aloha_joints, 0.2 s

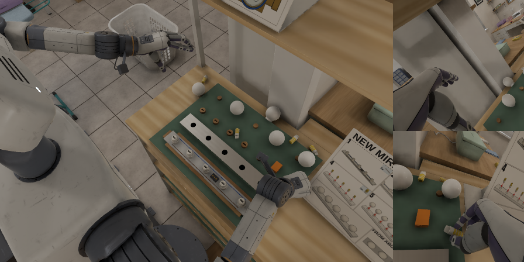R joints 2 14 -10 102 1 -65 41, 527 -231 35, 7 18 -98, 92 -38 0, 4, tips 14 32 125, 16 57 126, 7 44 65, -10 42 59, -22 41 53. L joints 60 86 -78 130 19 -20 64, 505 258 304, 45 -23 -86, -77 38 -51, 96, tips 15 12 123, 21 -106 124, 4 -106 125, -13 -107 122, -28 -104 102. Torso joints 871. Base. Camera 135 -373 1022, 27 45 -85, 74 -67 -12
[1.049, 1.500, -1.368, 2.265, 0.325, -0.353, 1.112, 1.00, 0.015, 0.012, 0.123, 0.021, -0.106, 0.124, 0.004, -0.106, 0.125, -0.013, -0.107, 0.122, -0.028, -0.104, 0.102, 0.030, 0.250, -0.177, 1.782, 0.012, -1.136, 0.715, 0.04, 0.014, 0.032, 0.125, 0.016, 0.057, 0.126, 0.007, 0.044, 0.065, -0.010, 0.042, 0.059, -0.022, 0.041, 0.053, 0.871, 0.000, 0.000, 0.000]

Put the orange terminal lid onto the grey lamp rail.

[1.049, 1.500, -1.368, 2.266, 0.324, -0.354, 1.112, 1.00, 0.015, 0.012, 0.123, 0.021, -0.106, 0.124, 0.004, -0.106, 0.125, -0.013, -0.107, 0.122, -0.028, -0.104, 0.102, 0.028, 0.249, -0.177, 1.767, 0.010, -1.120, 0.715, 0.00, 0.016, 0.039, 0.123, 0.017, 0.050, 0.123, 0.006, 0.044, 0.066, -0.011, 0.043, 0.059, -0.021, 0.041, 0.053, 0.871, 0.000, 0.000, 0.000]
